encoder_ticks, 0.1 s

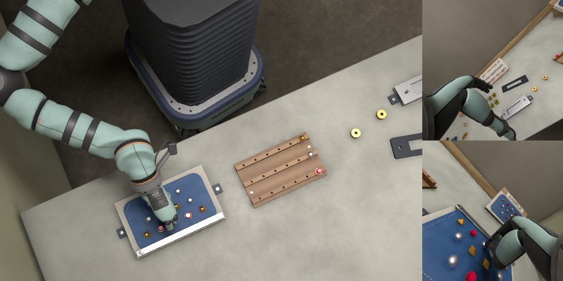R joints 34 78 -41 110 42 -56 85, 544 -379 40, 24 -3 -97, 96 -14 24, 0, tips 18 37 67, 15 40 104, 5 37 63. L joints 77 81 -37 117 111 -107 88, 494 265 294, 0 0 -100, -100 0 0, 81, tips 13 10 103, 18 -89 104, 3 -90 105. Torso joints 220. Base. Camera 702 -375 1265, -21 13 -97, 54 84 0
2432,2939,1585,3298,2523,1408,3010,0,18,37,67,15,40,104,5,37,63,2924,2974,1622,3385,3314,830,3046,81,13,10,103,18,-89,104,3,-90,105,220,0,0,2048

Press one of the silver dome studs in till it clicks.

2443,2944,1587,3314,2543,1385,3014,0,18,37,67,14,41,105,5,37,62,2924,2979,1625,3389,3317,831,3048,81,13,10,103,18,-89,104,3,-90,105,220,0,0,2048
